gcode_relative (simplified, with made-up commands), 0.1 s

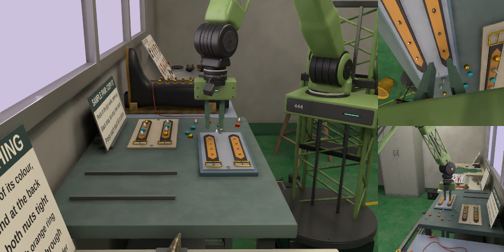R 770 -64 847, 0 0 -100, 62 -78 1, 26. Base. Camera 1618 528 1181, -74 -60 -30, -63 78 0

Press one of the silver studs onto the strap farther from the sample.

G91 G1 X-17.8 Y-10.3 Z-0.6
